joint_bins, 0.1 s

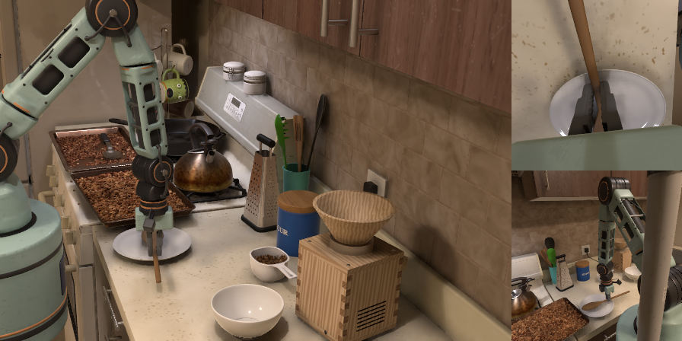R joints 6 37 0 137 -29 8 -57, 381 -50 11, -1 -6 -100, -98 17 0, 10. Torso joints 252. Camera 47 -1555 805, 34 87 -34, 93 -36 3

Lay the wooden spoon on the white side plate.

128 128 128 128 128 128 128 73 128
